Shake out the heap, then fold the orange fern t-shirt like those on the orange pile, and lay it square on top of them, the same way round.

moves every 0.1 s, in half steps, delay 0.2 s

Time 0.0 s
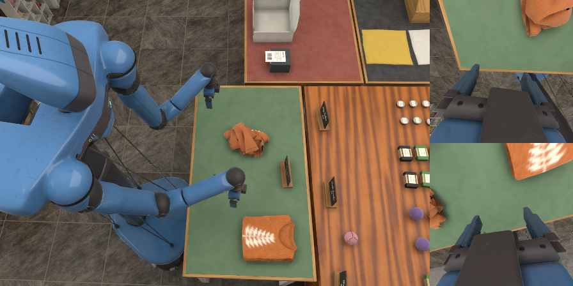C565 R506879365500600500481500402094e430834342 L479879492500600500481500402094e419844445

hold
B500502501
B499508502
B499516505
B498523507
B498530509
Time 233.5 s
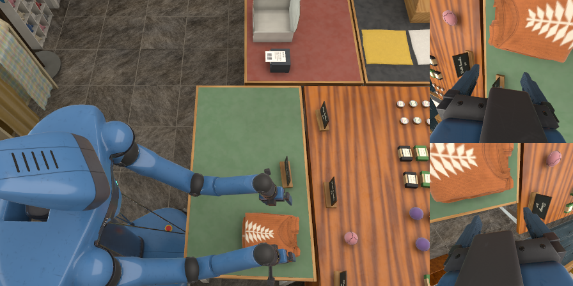C565 R551876295537593503592462506093e459860284 L553876355537593494408538513094e463860372

Re491482499 Le492482501
L498498501
Re498494501 Le498494501
hold
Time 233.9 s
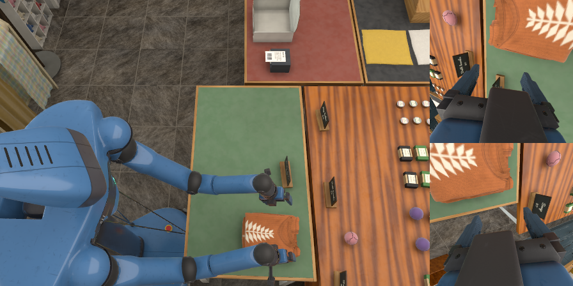C565 R551876295538593503592462506093e457855284 L553876355537593494408538513094e460855372

hold
hold
hold
R483502518501500502494 L480504485501500502493
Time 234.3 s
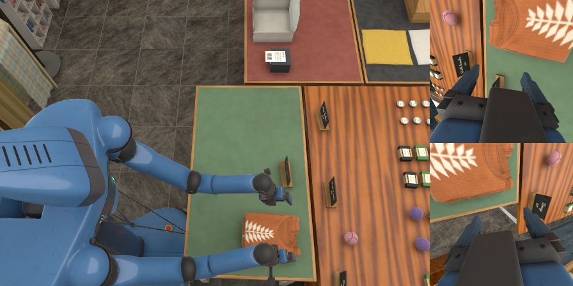C565 R551876295537593503592462506093e456854284 L553876355537593494408537513094e460855372

R466508537499500504484 L461510471501500504484
R452514547500500506500 L448516464502500506500
R447520549500500506477 L441522462501500508472
R442528548498500507500 L438530466501500508500
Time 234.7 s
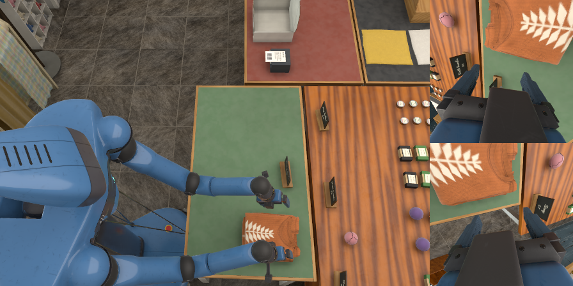C565 R547877299536593502593464506089e454856286 L549877352536593495408536513094e457857371

R440536543499500509488 L438536470502500508473
R439540533501500510500 L438540478501500508500
R442542521501500510489 L441544488501500510489
R446546514499500511500 L446548495502502512500
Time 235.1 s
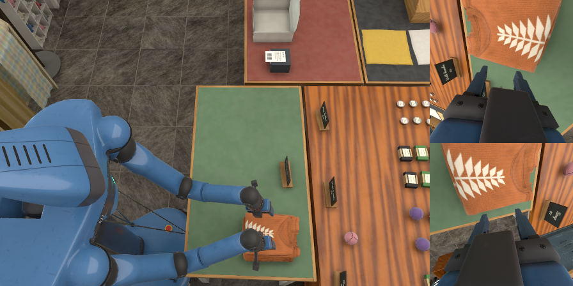C565 R534883309531595502595469506054e446861289 L535884344530595496406531514054e449862368

R450550508497500511492 L451548499502502512493
R457546504499500511500 L458546501501500510500
R466540499501500508500 L469540502501500508500
R482524497 L484522501
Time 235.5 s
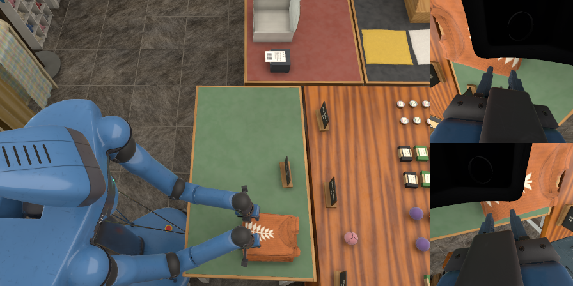C565 R522894313523597501597477506035e438866289 L523894342523597497404523515036e440867369

R496508499501500502500 L494506502
hold
R500498500
hold
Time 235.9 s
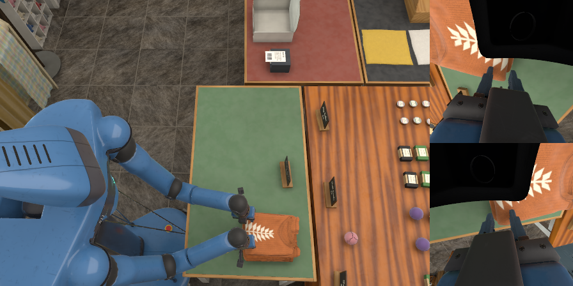C565 R518900312519598501598480506035e434868288 L519900343519598497403519515036e437869370

hold
hold
L501500497
hold
L500500500
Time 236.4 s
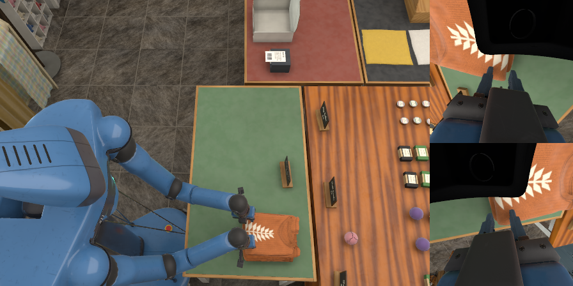C565 R518899312519598502598481506035e434868288 L519900343519598497403519515036e437869371

hold
hold
R500508500 L500506500
R500516500 L500516500
R500522500 L498522501
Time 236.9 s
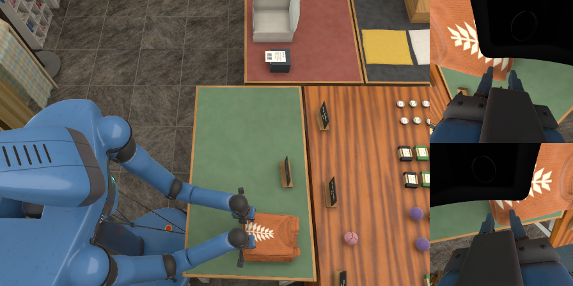C565 R518900312519598502598481506035e434868288 L519900342519598497403519515036e437869370

R500524500 L500522500
R498522501 L500522500
R498518501 L500518500
R500510500 L498510501
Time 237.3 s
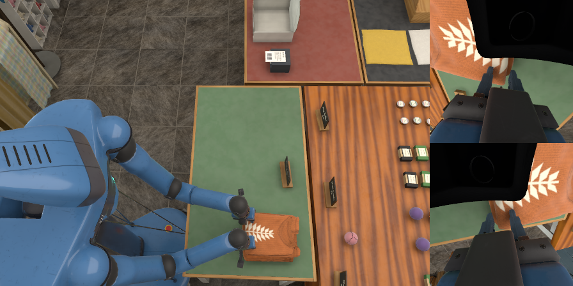C565 R518905312519598502598481506035e433869288 L519905343519598497403519515036e436869371

hold
L500500500
R499500498500500500494 L500500500500500500494
hold
L500500500
